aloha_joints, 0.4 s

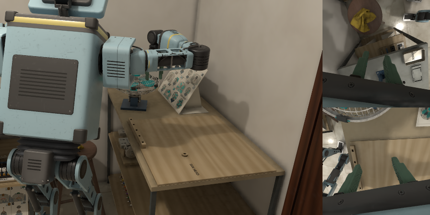R joints 118 71 -88 119 95 -96 16, 415 -350 250, -1 0 -100, 53 -85 -1, 66. L joints 116 48 -88 111 93 -94 -37, 464 221 240, 0 0 -100, -98 17 0, 32. Torso joints 438. Base. Camera -1245 -502 754, 93 6 -37, 9 -99 7
[2.023, 0.840, -1.529, 1.935, 1.631, -1.634, -0.647, 0.29, 2.059, 1.243, -1.529, 2.075, 1.661, -1.667, 0.273, 0.60, 0.438, 0.000, 0.000, 0.000]

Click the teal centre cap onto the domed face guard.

done
